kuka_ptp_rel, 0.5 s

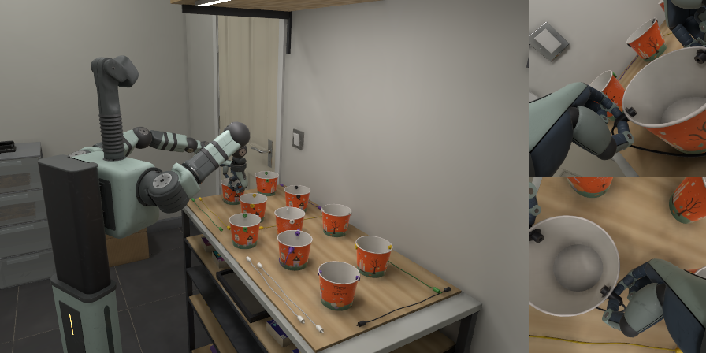R joints 121 16 53 80 60 -30 39, 554 -92 84, -17 61 -78, 42 -67 -62, 2, tips 13 28 90, 16 46 92, 5 38 53, -8 36 47. L joints 104 9 49 51 0 -34 -57, 668 -22 85, 1 -32 -95, -58 77 -27, 1, tips 15 -28 90, 16 -46 92, 5 -38 53, -9 -37 47. Torso joints 704. Base. Camera -705 -1022 677, 81 49 -32, 53 -85 2

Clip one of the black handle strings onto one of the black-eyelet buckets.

R: PTP_REL {A1 0.23, A2 0.46, A3 0.18, A4 0.95, A5 0.28, A6 0.41, A7 0.85}
R: GRIP(4.7)
R: SET_thumb({thumb_x -4.9, thumb_y -16.0, thumb_z 6.5})
R: SET_index({index_x -3.6, index_y 16.3, index_z 11.2})
L: PTP_REL {A1 -0.56, A2 -0.33, A3 0.01, A4 -1.90, A5 -0.50, A6 -1.81, A7 -0.37}
L: GRIP(4.3)
L: SET_thumb({thumb_x -4.2, thumb_y 17.0, thumb_z 6.1})
L: SET_index({index_x -3.5, index_y -17.1, index_z 9.4})
